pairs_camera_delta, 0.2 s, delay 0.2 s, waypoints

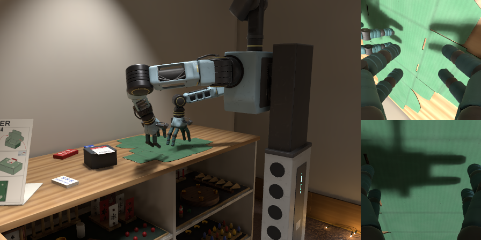R -8 114 1719, 0 98 19, -68 14 -72, 112, tips 19 -66 131, 19 66 131, -19 66 131, -19 -66 131. L -106 98 1545, 26 70 67, -38 71 -59, 50, tips 19 33 131, 19 -33 131, -19 -33 131, -19 33 131. Base. Camera 1230, 0 -98 -18

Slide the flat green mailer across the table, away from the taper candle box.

R: position x=+0 y=+0 z=+0 | L: position x=-2 y=+9 z=+5 rotation rx=+6.0 ry=+10.5 rz=+3.4 grip=+1 thumb thumb_x=+0 thumb_y=-1 thumb_z=-1 index index_x=+0 index_y=+0 index_z=+0 middle middle_x=+0 middle_y=+0 middle_z=+0 ring ring_x=+0 ring_y=+0 ring_z=+0
